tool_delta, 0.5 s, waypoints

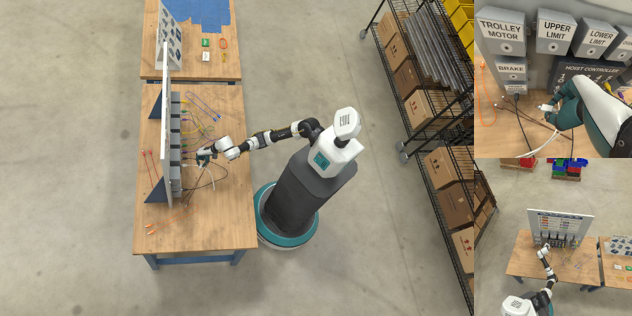R 2 1756 846, -11 92 -37, -94 3 35, 4, tips 15 33 124, 16 57 125, 7 45 63, -10 43 56, -22 42 51. Base. Camera 1968, 11 88 45, 99 -12 0

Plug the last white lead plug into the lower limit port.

R475523441452509549496t501513495i502486495m500500500r500500500l500500500 B500500500
